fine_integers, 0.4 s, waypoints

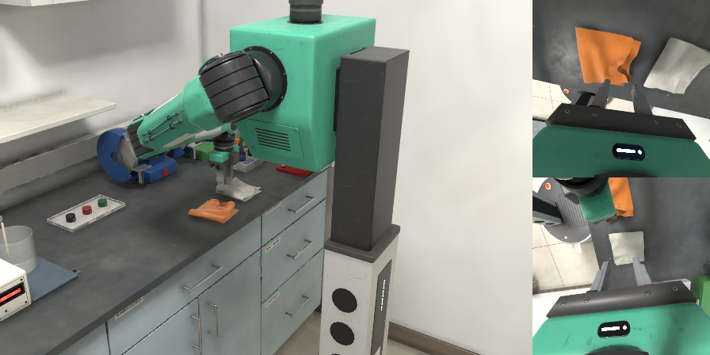R 468 -362 212, 0 24 -97, 100 0 0, 42. L 446 -223 94, 0 0 -100, 8 -100 0, 40. Base. Camera -547 1127 832, 48 -78 -39, -85 -53 1
46838,-36184,21195,-20963,-20930,-2527,4194,44644,-22318,9412,31384,1308,-36,4041,0,0,0

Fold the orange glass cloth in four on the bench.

46827,-36174,21203,-20964,-20933,-2531,4194,44724,-22209,8565,31386,1292,-34,2438,-6,1,-1
